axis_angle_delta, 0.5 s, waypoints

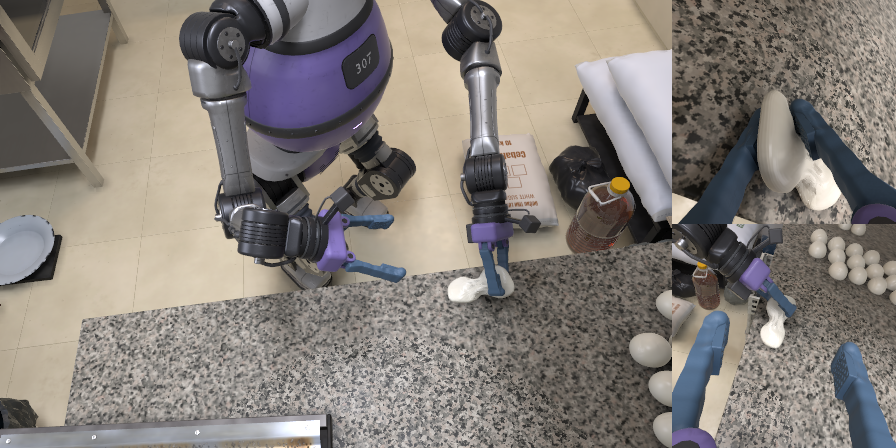R 494 -349 206, 61 64 -47, 73 -69 0, 85. L 645 -218 33, 57 -59 -58, -12 -76 64, 12. Camera 764 -701 960, -41 37 -83, 77 63 -9

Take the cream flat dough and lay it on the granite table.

right position: 0.0 0.0 0.0
left position: 0.0 0.0 0.0; rotation: 0.97 -0.26 -0.03 0.2; gripper: 2.8
